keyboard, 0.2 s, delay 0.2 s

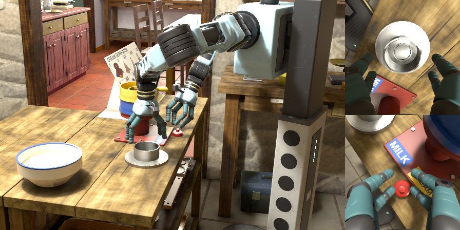R 24 571 1569, -40 84 -36, -67 -1 74, 28, tips 18 -23 131, 19 22 131, -19 22 131, -19 -22 131. L -77 546 1356, 0 100 0, -92 0 -40, 102, tips 19 59 131, 19 -59 131, -19 -59 131, -19 59 131. Base. Camera 631, 1 33 94, 100 -2 0

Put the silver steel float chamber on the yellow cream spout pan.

R> x1
